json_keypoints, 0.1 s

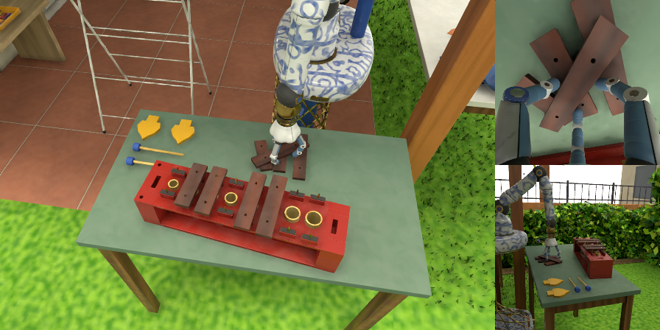R 382 -60 26, 0 0 -100, 82 58 0, 62, tips 0 -39 146, 34 20 147, -33 19 146. Base. Camera 1113 -63 901, -60 -9 -79, -15 99 0
{"arm": {"points": [381.9, -60.7, 146.3, 348.5, -84.1, 26.2, 415.4, -36.7, 26.4], "thumb": [0.0, -39.4, 146.4], "index": [34.0, 19.6, 146.5], "middle": [-33.1, 19.4, 146.0]}, "base": [0.0, 0.0, 0.000]}

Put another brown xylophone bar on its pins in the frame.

{"arm": {"points": [381.9, -60.9, 146.1, 351.6, -82.0, 26.0, 412.4, -38.9, 26.2], "thumb": [0.0, -33.4, 146.4], "index": [30.0, 17.6, 146.5], "middle": [-30.1, 17.4, 147.0]}, "base": [-0.1, 0.1, 0.000]}
